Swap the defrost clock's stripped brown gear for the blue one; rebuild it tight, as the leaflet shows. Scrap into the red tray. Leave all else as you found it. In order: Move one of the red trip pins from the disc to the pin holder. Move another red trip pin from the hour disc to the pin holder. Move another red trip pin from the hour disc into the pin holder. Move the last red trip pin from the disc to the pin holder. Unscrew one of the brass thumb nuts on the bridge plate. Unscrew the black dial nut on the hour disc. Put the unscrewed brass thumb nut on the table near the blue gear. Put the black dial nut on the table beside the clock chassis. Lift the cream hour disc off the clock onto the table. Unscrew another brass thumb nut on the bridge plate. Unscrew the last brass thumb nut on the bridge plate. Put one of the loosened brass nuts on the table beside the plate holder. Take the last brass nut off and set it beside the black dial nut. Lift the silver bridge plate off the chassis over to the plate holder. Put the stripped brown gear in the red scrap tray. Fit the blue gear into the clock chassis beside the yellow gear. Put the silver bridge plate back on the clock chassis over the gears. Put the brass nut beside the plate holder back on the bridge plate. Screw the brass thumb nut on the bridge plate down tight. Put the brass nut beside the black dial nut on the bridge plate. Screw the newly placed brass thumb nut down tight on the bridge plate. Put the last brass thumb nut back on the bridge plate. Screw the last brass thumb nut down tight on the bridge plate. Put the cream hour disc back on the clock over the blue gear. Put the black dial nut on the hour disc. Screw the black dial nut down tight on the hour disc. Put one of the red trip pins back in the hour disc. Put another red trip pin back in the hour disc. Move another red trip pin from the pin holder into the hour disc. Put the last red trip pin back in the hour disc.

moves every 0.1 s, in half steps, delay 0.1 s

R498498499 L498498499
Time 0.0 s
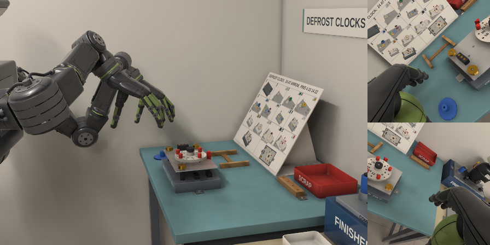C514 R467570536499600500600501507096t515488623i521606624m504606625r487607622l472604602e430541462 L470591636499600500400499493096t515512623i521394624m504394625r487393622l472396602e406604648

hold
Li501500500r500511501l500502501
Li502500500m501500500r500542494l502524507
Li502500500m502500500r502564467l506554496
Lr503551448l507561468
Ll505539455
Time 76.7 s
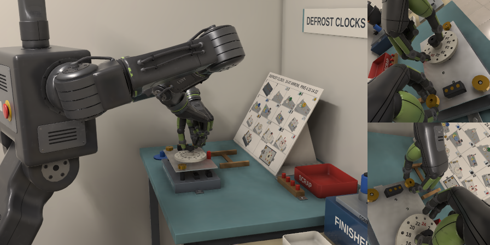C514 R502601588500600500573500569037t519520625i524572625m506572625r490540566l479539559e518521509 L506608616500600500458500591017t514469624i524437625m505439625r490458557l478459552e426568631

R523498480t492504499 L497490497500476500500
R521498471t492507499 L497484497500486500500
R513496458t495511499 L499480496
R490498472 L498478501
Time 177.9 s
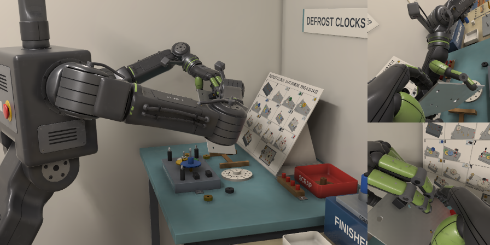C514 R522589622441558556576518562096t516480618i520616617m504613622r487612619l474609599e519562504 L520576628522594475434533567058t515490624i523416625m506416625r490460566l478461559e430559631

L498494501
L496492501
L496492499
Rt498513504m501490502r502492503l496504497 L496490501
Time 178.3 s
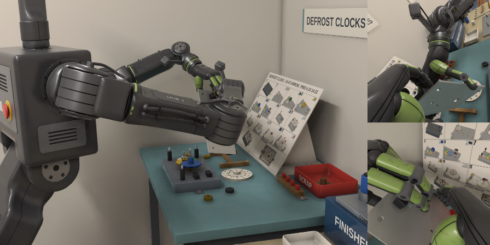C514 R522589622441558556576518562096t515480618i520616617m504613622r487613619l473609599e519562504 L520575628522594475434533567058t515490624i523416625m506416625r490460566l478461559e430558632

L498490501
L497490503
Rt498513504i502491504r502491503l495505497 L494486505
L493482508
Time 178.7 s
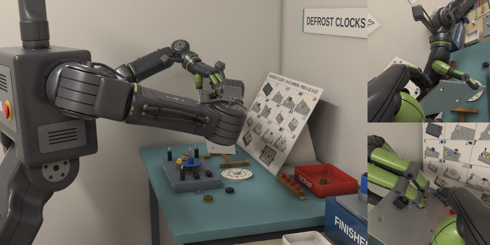C514 R522589622441558556576518562096t515480618i520616617m504613622r487612619l473610598e519562504 L520573629522594475434533567058t515490624i523416625m506416625r490460566l478461559e430557632

L492478512
Ri501492503m501492502r501493502l499504497 L492472514
Ri501493503l501504497 L491470516
Rl503499501 L491468516
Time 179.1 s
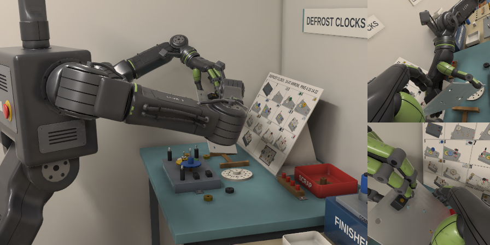C514 R522589622441558556576518562096t515479618i522615618m505612622r488612619l468617593e519562504 L518569633522594475434533567058t515490624i523416625m506416625r490460566l478461559e430554632

R497496495497500497500l503499501 L492472512507500504500
R494494492493502494500 L494478507515502513500
R489492486488504490500t500514504i500494502m500492501l501499501 L498486501517500513500
R485492481483508487500 L499492498510500507500
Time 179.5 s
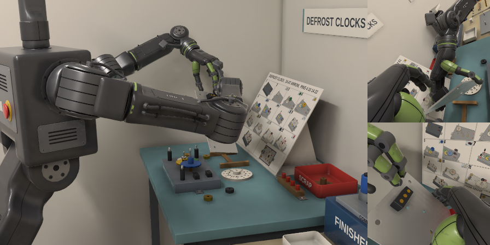C514 R521588621443561555577518561096t514478618i522615618m505612622r488612619l472616593e519561504 L517564636516597481433525570058t515490624i523416625m506416625r490460566l478461559e432547632

R480492477478510483500
R476492476473510479500
R474492475471510477500
R472494475471512477500
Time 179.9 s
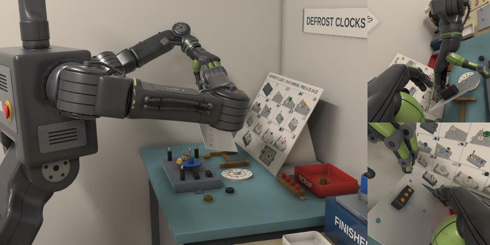C514 R517588615458579544585516550096t516479618i522615618m505612622r488612619l472615594e521552505 L517564636514598484432521570058t515490624i523416625m506416625r490460566l478461559e434545632

R475498472471512477500
R473500471471510477500
R467506469471510477500 L497506495t500487500i500513500m500511500
R462512466471512477500 L497520495502500501500m500512500
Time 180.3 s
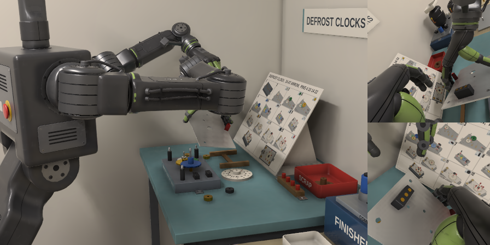C514 R513589610475592531590511541096t516479618i522615618m505612622r488612619l472615594e520546508 L517564636514598484432522570058t515489624i523417625m506417625r490460566l478461559e434545632

R459518463471512479500 L495546496505500504500t500488500i500512500m500512500
R456526460471510479500 L493572494507500506500t500497500i500501500m500501500
R456530460473510479500 L493592494508500507500t501490498i500504500m500504499r500500498l501499498
R459530463475510480500 L493602494510500507500t500499499i500501500m500501500r500500499l501500500
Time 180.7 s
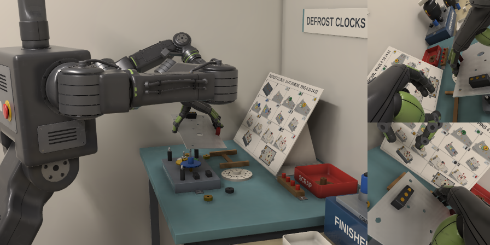C514 R504595601492599512595503531096t516479618i522615618m505612622r488612619l472615594e517542516 L516576636511599487432517571034t515477624i523429625m506428625r490460566l478461559e432551632

R466524469478508483500 L493606494510500509500t501491498i500506499m500507499r500500498l500500499
R475516478485504489500 L494606492510500509500t500500501i500501500m500500501r500500501l500500501e499536489
R486506485492502493500 L496604493510500507500t501491498i500504499m500503499r500500499l500500499e502532488
L495598494510500507500t499506501i500498501m500498501r500500501l500500501
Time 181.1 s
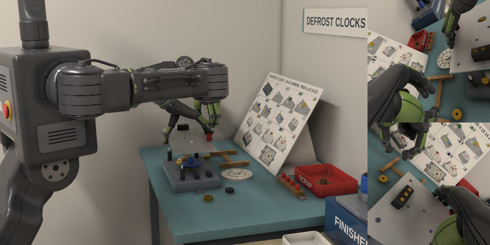C514 R498600595504600499596497527096t516479618i522615618m505612622r488612619l472615594e512542524 L515600636504600495431507572023t516470623i523433625m506432625r490460565l479461559e430561630

L496580493508502507500r500500501
L495554494505500504500
L497530497504500501500t500503501
hold
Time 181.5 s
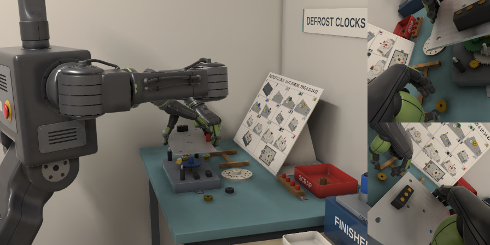C514 R498600595505600498596496526096t516479618i522615618m505612622r488612619l472615594e512542525 L514617636500600500431500572030t515476624i523431625m506431625r490460566l478461559e431567627

Rt497512504i500493503l500499501
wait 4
L499496496
hold
hold
Rl500498501
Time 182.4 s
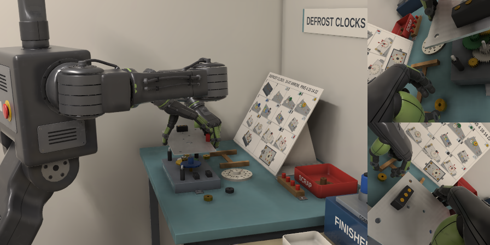C514 R498600595504600498596496526096t516478618i522615618m505612622r488612619l472614595e512542525 L514617635500600500431500573030t515476624i523431626m506431625r490460566l478461559e431567627

hold
R499498498
R499506498494500498500r500494502l500498502
R501518496489498497500
R501528496490498497500
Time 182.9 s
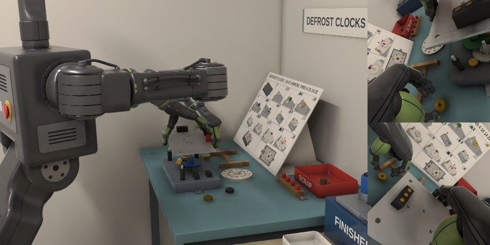C514 R498601595505600496596496527096t516478618i522615618m505612622r488612619l472613596e511542525 L514617635500600500431500573030t515476624i523431626m506431625r490460566l478461559e431567627

R501532496
R499530498
R499524498
R499510498
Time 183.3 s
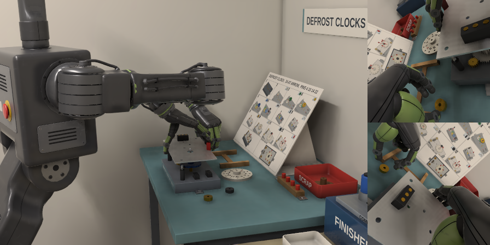C514 R498609594506599492596497528096t516478618i521615618m505612622r488611620l472613596e510546527 L514617635500600500431500573030t515476624i523431626m506431625r490460566l478461559e431567627

hold
hold
R501498498496500501500t496512504m501492502l501499501
R501500498492498500500
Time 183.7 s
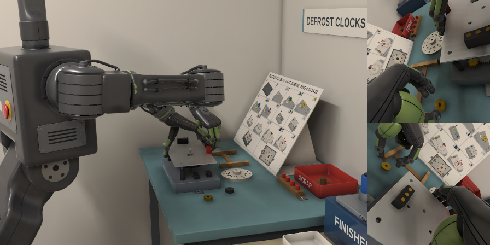C514 R498610594506600492596496528096t516478618i521615618m505612622r488611620l472613596e510546527 L514617635500600500431500573030t515476624i523431626m506431625r490460566l478461559e431567627

R501500498
R501500496498500499500
R499500496
R499500496
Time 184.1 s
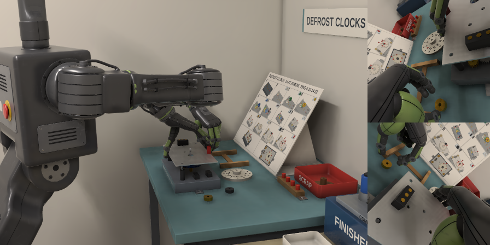C514 R499610594506599488596497529096t516478618i521614618m505611623r488611620l473612596e509546528 L514617636500600500431500573030t515476624i523431626m506431625r490460566l478461559e431567627

R499500498
R499500498
R499500498
R501500498
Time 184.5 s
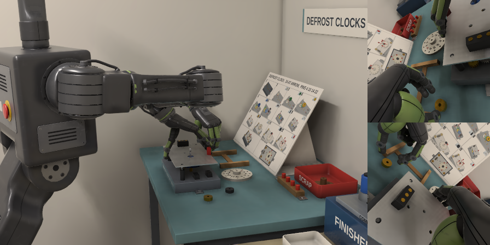C514 R499611594506599488596497528096t516478618i521614618m505611623r488611620l473612596e509547528 L514617635500600500431500573030t515476624i523431626m506431625r490460566l478461559e431567627

R499500498
R499500498
R499500498
R499500498t497513504i500495502m499492501r501495501l499499501
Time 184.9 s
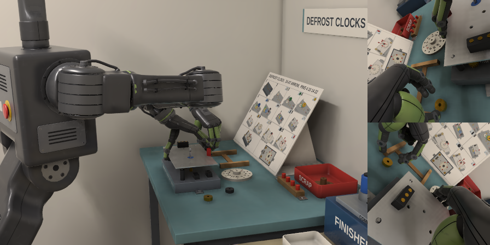C514 R499612594506599488596497528096t515478618i521614618m505611623r488611620l473612596e509547528 L514617635500600500431500573030t515476624i523431626m506431625r490460566l478461559e431567627

R499500498
R499502498
Ri500494502r501494502l500495503
hold
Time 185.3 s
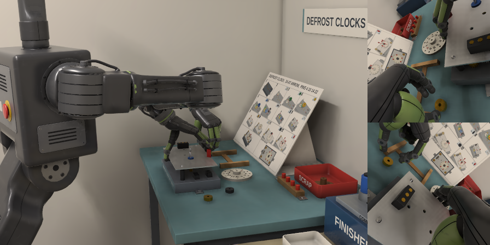C514 R499613594506599488596497528096t516478618i521615618m504612623r488611619l472612597e509548528 L514617635500600500431500573030t515476624i523431626m506431625r490460566l478461559e431567627

Rm501492501l499500500
Rl499499501
hold
R501496498i501494503l499499501
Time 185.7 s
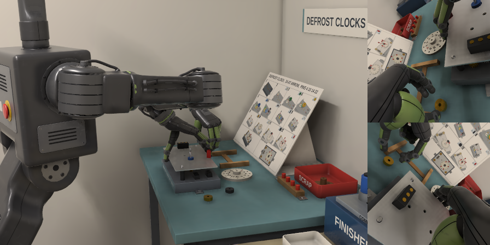C514 R499613594506599488596497528096t516478618i521615618m504612622r488611619l473611597e509548528 L514617635500600500431500573030t515476624i523431626m506431625r490460566l478461559e431567627

R501496498498500499500
R501498498
R501500498l499500500
R501500498
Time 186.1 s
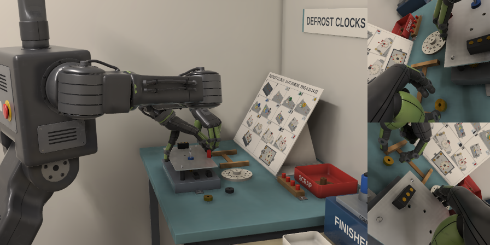C514 R499613594506599487596497528096t516478618i521615618m504612622r488612619l473611598e508548528 L514617635500600500431500573030t515476624i523431626m506431625r490460566l478461559e431567627

R499500498
R499500498
R501500496
hold
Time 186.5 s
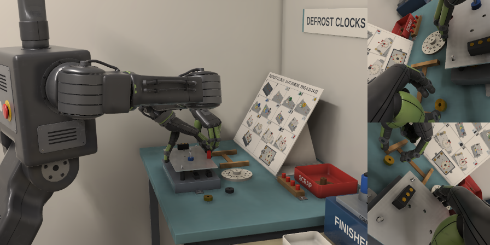C514 R499614595506599487596497528096t516478618i521615618m505612622r488612619l473611597e508548529 L514617635500600500431500573030t515476624i523431626m506431625r490460566l478461559e431567627

hold
R501498498
hold
L499500498
Rm500491502l498500500 L499512498
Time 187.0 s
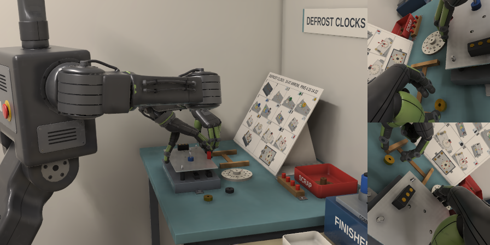C514 R499614595506599487596497529096t516478618i521615618m505612622r488612619l473611597e508548529 L514617635500600500431500573030t515476624i523431626m506431625r490460566l478461559e431567627

L499526496
L499534496
L499530496
L499518498
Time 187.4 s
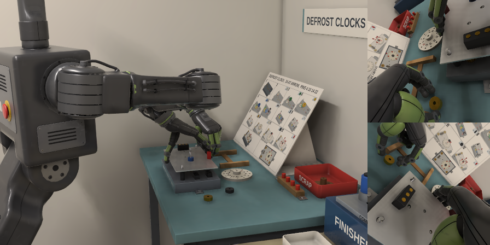C514 R499614595506599487596497529096t516478618i521615618m504612623r488611619l472612597e508548529 L514623635500600500431500573030t515476624i523431626m506431625r490460566l478461559e432568625

L499506498t500494500i500505500m500505500
L499498498500498500500
L499500498500496500500t500494500i500506500m500505500
Lt500494500i500506500m500505500
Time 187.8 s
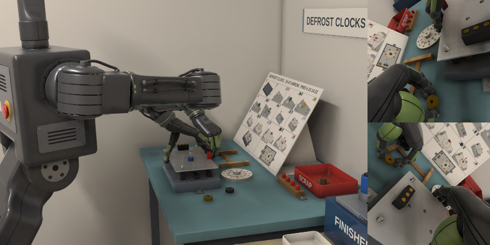C514 R499614595507599487596497529096t516478618i521615618m504612623r488611619l472612597e508548529 L515625635500600500431500572022t515472625i523435626m506435625r490460566l478461559e433569624

L499500496500496500500t500499500i500501500m500505500
Lm500505500
L497500497500498500500t500493498i500504499m500501499
Ri501493502r500494502l501499501 L497500497500496500500t501486496i499508498m500503498r500500498l501500499
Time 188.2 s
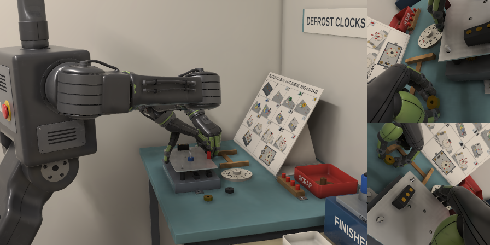C514 R499614595506599487596497528096t516478618i521615618m504612623r488611619l472612597e508548529 L515624635500600500429500570020t515472625i524437626m507439626r490460566l478461559e432570625

Lt502480494i499510497m499506496r500500497l501500497
L499500496500496500500t502480494i498510497m499508496
Rl500501500 Lr500500497l501500497
Rr500495501l499497502 Lt503481494i498510497r500500497l501499498
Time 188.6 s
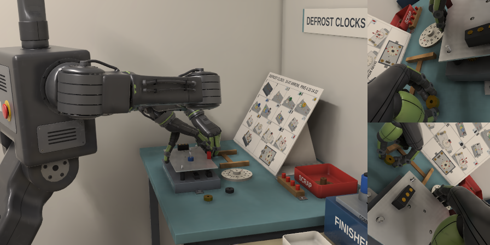C514 R499614595507599487596497528096t516478618i522615618m504611623r488611620l473612597e508548529 L515625635500600500427500568017t514470624i524438626m506439625r490460563l479461556e431570625

Ll501499498
Lr500500497l500500498
Rr501493502l498501500
Rl497504498 L499496498r500499497l500500498
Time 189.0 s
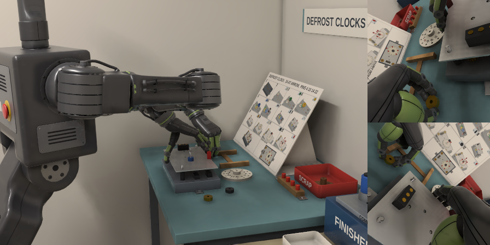C514 R499614595506599487596497529096t516478618i521614618m504611623r487611619l474608600e508548529 L515625635500600500427500568017t514470624i524438626m506439625r490460560l479460554e431570625

L497484497
L499466496
L499438496i498511496m500507497r500499498l500499499
L495416494
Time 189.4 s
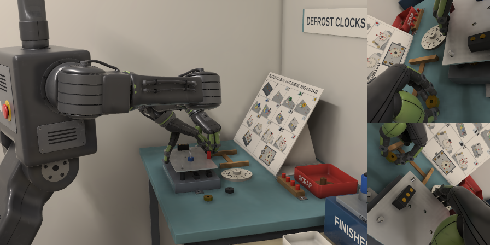C514 R499614595506599487596498529096t515478618i521615618m504611623r488611619l474610598e508548529 L515620635500600500427500568017t515470624i524438626m506439625r490459558l479460552e430570626

L486412485500504500500e484472524
Re501508496 L474422475500510500500r499499499l500499499
L462448468500522500500
L455474461500532500500
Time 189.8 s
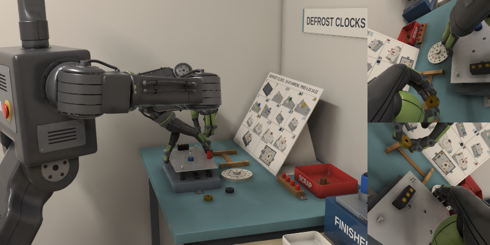C514 R499614595507599487596497529096t515478618i521615618m504611623r488611619l474610598e508549528 L510602631501600500433500574017t515470624i524438626m506439625r490458556l478459551e425565632

Rt498512503i501493503m501491501l496502498 L449492455499536502500
L444498452499536502500
L442500449500536500500
L444498452500534500500
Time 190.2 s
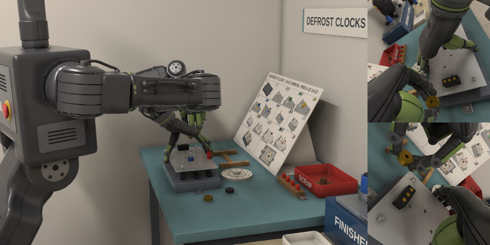C514 R499614595507599487596497529096t516479618i521615618m504612623r488611619l473610598e508549528 L498602622501600501455500589017t515470624i524438626m506439625r490458556l478458551e418569634

L447498453499534502500
L451498456499530502500
Ri501492503r501492503l496503498 L462498466499522502500
L475498478499514502500
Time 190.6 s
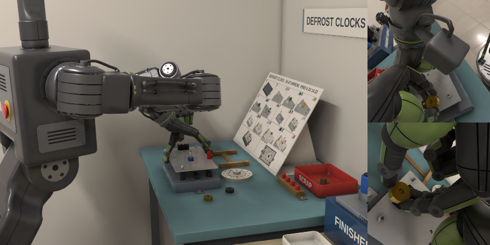C514 R499614594507599487596497529096t516479618i521615618m504612623r488611619l473610598e508549528 L488601614500600501474500597017t515470624i524438626m506439625r490458556l478458551e415571635

R501496498 L489498488500508500500
Rr502494502
hold
Rr501494501l500503498
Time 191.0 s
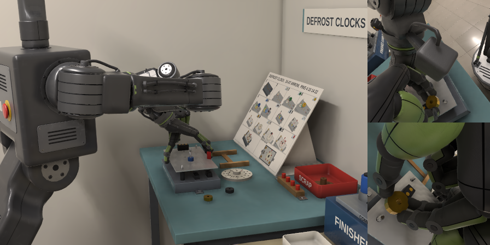C514 R499614594507599488596496529096t517479618i522615618m505612622r488612620l470613596e508549528 L487602612500600500478500598016t515470624i524438626m505440625r490458556l478458551e414572635

L497498495500502500500
Rt495511503r500495501l502499501 L495500494
Rr500492503l502499501 L490508493499502504500
L482518490496500507500
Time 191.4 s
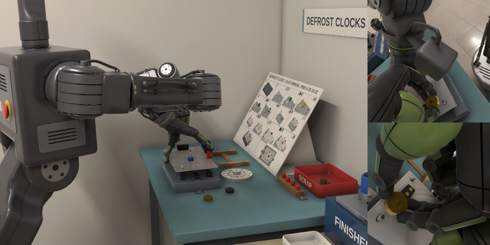C514 R498615594508599488596496529096t516479618i522615618m505612622r488612619l472614595e508549528 L486602612499600499478500597016t515470624i524438626m505440625r490458556l478458551e413572635

L484518491t501481494i498512496m501506498r500499500
Rm500492502r501494502l500499501 L490514491
Ri500493503r500495501 L497510491502504501500
L500510492
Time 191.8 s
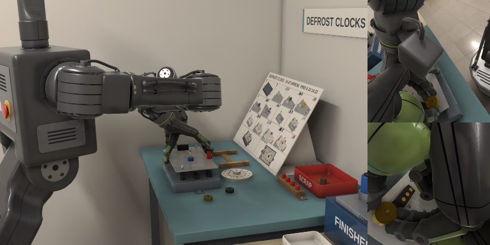C514 R499615594508599488596496529096t516479618i522615618m505612623r488612620l472613596e509549528 L484605612496600497477502597016t515470624i524438626m506439625r490457556l478458551e412574635

L502510494
Rr501493502 L500512494
hold
hold
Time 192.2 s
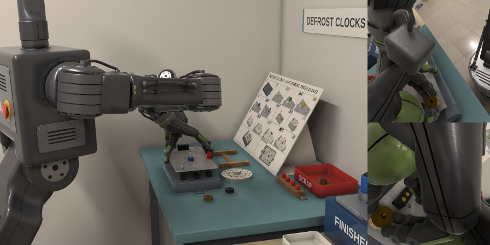C514 R499615594507599488596497529096t516479618i522615618m505612623r488612619l472613596e509549528 L483607611496600497478502598017t514470624i524439626m506439625r490457556l478458551e412575635

hold
L499498498500500500500
Rl500498501
hold
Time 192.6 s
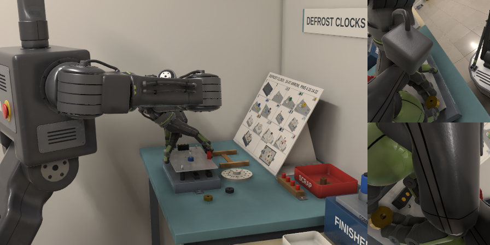C514 R499615594507599488596497529096t516479618i522615618m505612623r488611619l472613596e509549528 L483607611496600496478503598017t514470624i524438626m506439625r490457556l478458551e412575635

hold
Rt497512504l500498502 L499498498500500500500
hold
hold
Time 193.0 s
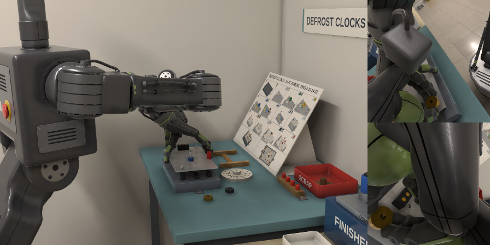C514 R499614594507599488596497529096t516478618i522615618m505612623r488611619l472612597e509549528 L483607611496600496478503598017t514470624i524438626m506439625r490457556l478458551e412575635

Rt497512504l500499500
Rr500494502l500496503 Lt502487497i499508498m500505498
L501498496504502501500t501496499i500502499m500502499
R498498499t498509504i500495502m500495501r500496501l499499501 L502500494t500501500i500499500m500499500
Rt499503501i500499500m500499500r500499500l499501499 L502500494504504499500t500503500i500497500m500497500
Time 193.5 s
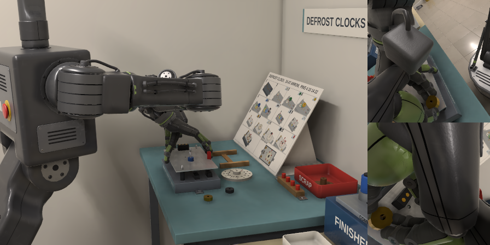C514 R499614594507599488596497529096t515477618i521614618m505611623r488611620l474609599e509549528 L484607611496600497479502598019t514471625i524437626m506438626r490457556l478458551e412575635

R498498499499500502500t500499499i500502499m500501499r500502499l499503498 Lt500505500i499494500m500493500
Rt503497498i500504497m500504497r500504498l499504496 L500498494502504501500t500509499i499490499m500488499r500502503l500501501
Rt502495497i500506496m500506496r500506496l500504497 L504498493502504499500t501506499i500492499m500488499r500502507l501502505
Rt499489490i500513490m500516487r500515489l498513487 L516496494504500495500t501503500i500496500m501489500r500501505l500502504
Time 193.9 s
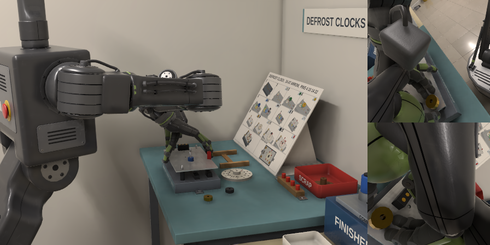C514 R499614594506599488596497529096t517474616i521617616m504614621r488614618l473612597e509549528 L483607612496600498481502598032t514477624i523429625m506433625r490459558l478459552e412574635

Rt497492491i500508494m500513490r500512491l497512488 L523494499505496491500m501491500r500500503
Rm500508493r500509493l498507493 L512494510i500501500m500492500r500500502l501501503
R492498498t499499496r500503497l499502497 L492494519t500499500l501501503
R494486498l500501499 L477494514m499497501r500500502
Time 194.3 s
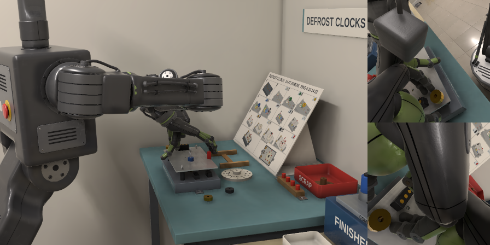C514 R499614594506599488596498529096t513465606i521627609m504628610r488628608l470622587e509549528 L486607614500600499480501598040t515479624i524426625m506423624r490459563l479461557e412574635

R497468497t501500501l500501499 L472498504i500503500m500503501r500500502l500500502
R497444497t502500501 L470500497i500506500m500505501r500500502
R498430491500498500500t502500502 L470498497i500507499m500506500
R504436474502490501500 L468500501m500507499
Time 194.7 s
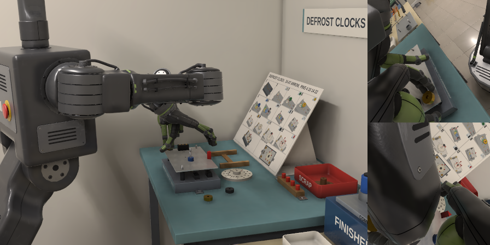C514 R499604594506599488596498529096t514466608i521626609m504628610r488628607l470623586e510543527 L480607614501600500480501598038t515478624i524429625m506421626r490459565l478461559e406575637

R508452452501482502500t501502503i500494505m500493506r500493506l502493507 L471500500i500499500m500509498
R511470435503474505500t501509508i500490509m500489510r500488509l502489511 L489498476m500510498
R515486421505470506500t500512508i500489508m500488509r500488509l501490510 L508498452
R517494415507468506500t500510506i500488508m500487508r500488508l500490508 L529500452m500500501
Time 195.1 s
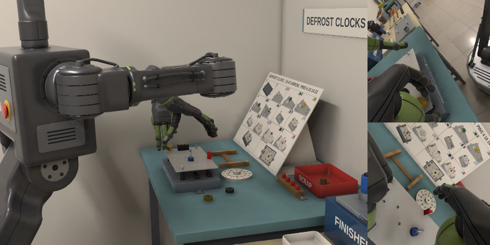C514 R500597584506599491590499543096t515471614i521620616m504620618r488620614l472615594e517539517 L476607611500600500479500598034t515478624i524428625m506430625r490459565l478461559e403576637

R515494415505468506500t500506504i500494504m500494504r500495503l500495504 L540498466m500497501
R515492417505468506500t500503502i500496503m500495503r500495503l500496503 L533498487
R512492420505468506500t500503502i500496502 L524498503
R512492426505470506500t500505503 L524498503t493495500
